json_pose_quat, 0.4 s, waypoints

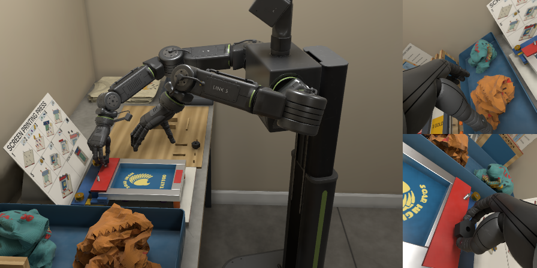R 658 -50 125, 0 1 -100, 50 86 1, 28, tips 13 18 104, 21 59 105, 6 58 106, -9 36 47, -18 35 43. L 501 286 360, 0 0 -100, -100 0 0, 81, tips 13 10 103, 18 -89 104, 3 -90 105, -11 -90 102, -24 -88 86. Base. Camera 568 1341 962, -16 -86 -48, -98 19 -2
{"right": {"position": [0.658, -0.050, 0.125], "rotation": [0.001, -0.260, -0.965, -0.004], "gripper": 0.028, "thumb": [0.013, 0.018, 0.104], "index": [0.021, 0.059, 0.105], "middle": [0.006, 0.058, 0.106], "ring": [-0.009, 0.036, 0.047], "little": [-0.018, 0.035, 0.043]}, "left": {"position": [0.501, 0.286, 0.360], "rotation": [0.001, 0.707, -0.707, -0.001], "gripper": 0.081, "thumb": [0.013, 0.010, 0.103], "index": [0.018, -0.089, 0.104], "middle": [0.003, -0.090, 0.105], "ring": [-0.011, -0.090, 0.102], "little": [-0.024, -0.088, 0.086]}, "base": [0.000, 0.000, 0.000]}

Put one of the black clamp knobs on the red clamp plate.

{"right": {"position": [0.658, -0.050, 0.122], "gripper": 0.027, "index": [0.021, 0.059, 0.106], "ring": [-0.009, 0.035, 0.047]}}
